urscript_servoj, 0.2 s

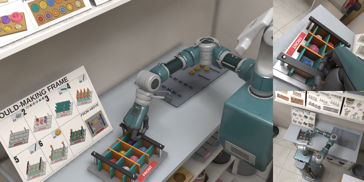R joints 84 17 -90 102 92 -61 -10, 406 146 78, -6 -13 -99, -7 99 -12, 4, tips 17 33 107, 18 59 108, 7 44 65, -10 43 57, -21 41 52. Torso joints 672. Base. Camera -220 868 1034, 53 -59 -61, -75 -66 -1
servoj([1.4638, 0.3049, -1.5659, 1.7875, 1.6140, -1.0605, -0.1677])
rq_move(244)
set_thumb([0.017, 0.033, 0.107])
set_index([0.018, 0.059, 0.108])
set_middle([0.007, 0.044, 0.065])
set_ring([-0.010, 0.043, 0.057])
set_little([-0.021, 0.041, 0.052])
set_torso([0.672])
set_base([0.000, 0.000, 0.0000])

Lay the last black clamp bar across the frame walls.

servoj([1.4511, 0.3050, -1.5740, 1.7848, 1.6005, -1.0521, -0.1714])
rq_move(255)
set_thumb([0.017, 0.037, 0.104])
set_index([0.019, 0.054, 0.106])
set_middle([0.007, 0.044, 0.064])
set_base([0.000, 0.000, 0.0002])
